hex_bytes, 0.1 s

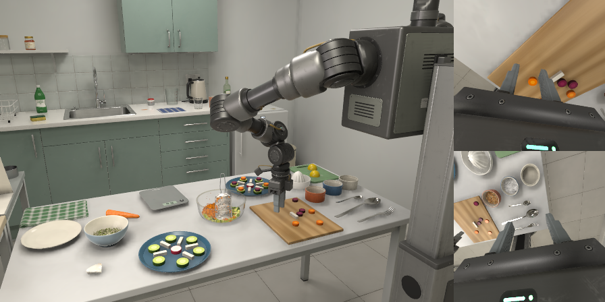R 590 293 1501, 0 100 0, 93 0 36, 60. L 193 581 1192, 0 100 0, 52 0 86, 38. Base. Camera 665, 0 29 96, 100 1 0

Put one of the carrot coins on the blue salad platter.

80080080080080080073B77190680E8018007E7A7B800800800
